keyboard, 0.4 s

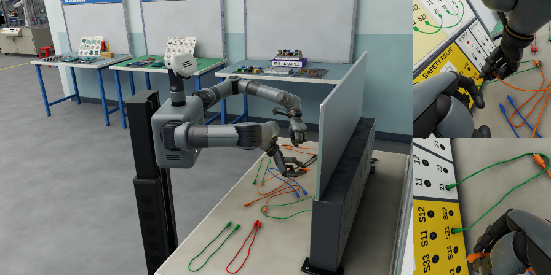R 365 779 1449, 97 22 -6, -22 83 -51, 0, tips 16 37 123, 25 59 125, 6 49 123, -14 42 56. L 371 746 1621, -3 98 -18, -15 18 97, 15, tips 18 -25 108, 26 -68 109, 6 -44 74, -13 -40 66. Base. Camera 921, -2 39 92, 100 6 0

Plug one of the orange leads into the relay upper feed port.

R> d37 f12 s59 k8 e14 j6 x1 thumb 1 7 -4 index -1 -5 -1 middle 0 -4 -1 L> a4 r13 w91 i8 l1
